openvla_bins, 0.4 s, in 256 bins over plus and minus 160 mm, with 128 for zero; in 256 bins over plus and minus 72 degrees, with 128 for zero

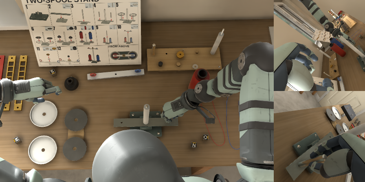R 124 95 1116, 1 35 94, -97 23 -7, 3, tips 12 31 104, 20 47 105, 5 46 105, -9 34 49. L -248 18 914, 42 22 88, -88 35 33, 28, tips 13 -11 90, 13 -67 91, 5 -36 62, -8 -34 55. Base. Camera 1935, -1 -35 -94

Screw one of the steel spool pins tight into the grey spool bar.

128 128 129 129 156 204 0 128 128 128 128 128 128 128 128 128 128 128 127 128 128 128 128 128 128 87 128 128 128 128 128 128 128 128 128 128 128 128 128 128 128
